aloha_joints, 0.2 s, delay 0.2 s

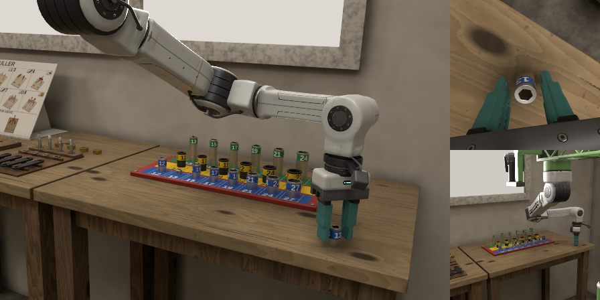R joints 8 63 91 95 -64 -91 -142, 553 -395 14, 0 0 -100, -64 77 0, 39. Torso joints 478. Base. Camera -248 -522 356, 88 40 -24, 42 -91 4
[0.131, 1.106, 1.593, 1.651, -1.111, -1.587, -2.482, 0.42, 0.478, 0.000, 0.000, 0.000]

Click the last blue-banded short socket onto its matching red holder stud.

[0.133, 1.103, 1.594, 1.648, -1.107, -1.588, -2.481, 0.00, 0.478, 0.000, 0.000, 0.000]
